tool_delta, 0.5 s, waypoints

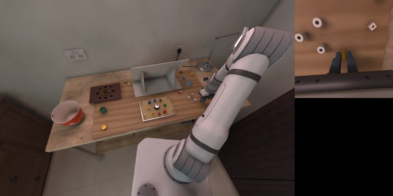R 429 685 475, 0 100 0, 97 0 23, 13. Base. Head 5 54. Camera 1543, 0 81 59, 100 0 0

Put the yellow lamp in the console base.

R499488477500500500487 B500500500 E500500
